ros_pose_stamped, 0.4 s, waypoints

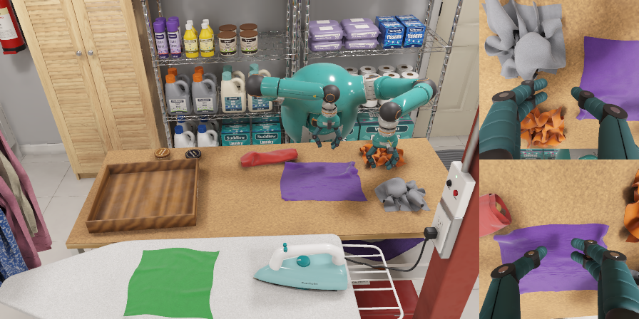R 447 -26 112, 0 0 -100, 4 100 0, 36, tips 0 -27 145, 12 26 146, -12 26 147. L 596 165 111, 0 1 -100, -4 -100 -1, 36, tips 0 27 145, 12 -26 147, -12 -26 147. Base. Camera 1927 -270 1102, -81 -7 -58, -5 100 -5
right_pose: {position: {x: 0.4471, y: -0.0259, z: 0.1117}, orientation: {x: -0.019, y: -1.000, z: 0.001, w: 0.001}}
right_gripper: {position: 0.0364}
right_thumb: {thumb_x: 0.0000, thumb_y: -0.0274, thumb_z: 0.1454}
right_index: {index_x: 0.0115, index_y: 0.0262, index_z: 0.1464}
right_middle: {middle_x: -0.0115, middle_y: 0.0260, middle_z: 0.1467}
left_pose: {position: {x: 0.5958, y: 0.1648, z: 0.1109}, orientation: {x: -1.000, y: 0.018, z: 0.001, w: 0.004}}
left_gripper: {position: 0.0362}
left_thumb: {thumb_x: 0.0000, thumb_y: 0.0273, thumb_z: 0.1452}
left_index: {index_x: 0.0115, index_y: -0.0261, index_z: 0.1465}
left_middle: {middle_x: -0.0115, middle_y: -0.0260, middle_z: 0.1467}
base: {forward: 0.0000, left: 0.0000, turn_left: 0.000}

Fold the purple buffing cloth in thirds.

right_pose: {position: {x: 0.4472, y: -0.0260, z: 0.1117}, orientation: {x: -0.018, y: -1.000, z: 0.001, w: 0.001}}
right_gripper: {position: 0.0370}
right_thumb: {thumb_x: 0.0000, thumb_y: -0.0277, thumb_z: 0.1455}
right_index: {index_x: 0.0115, index_y: 0.0265, index_z: 0.1465}
right_middle: {middle_x: -0.0115, middle_y: 0.0263, middle_z: 0.1467}
left_pose: {position: {x: 0.5956, y: 0.1645, z: 0.1112}, orientation: {x: -1.000, y: 0.017, z: 0.001, w: 0.004}}
left_gripper: {position: 0.0368}
left_thumb: {thumb_x: 0.0000, thumb_y: 0.0276, thumb_z: 0.1453}
left_index: {index_x: 0.0115, index_y: -0.0264, index_z: 0.1466}
left_middle: {middle_x: -0.0115, middle_y: -0.0264, middle_z: 0.1468}
base: {forward: 0.0011, left: -0.0161, turn_left: 0.000}
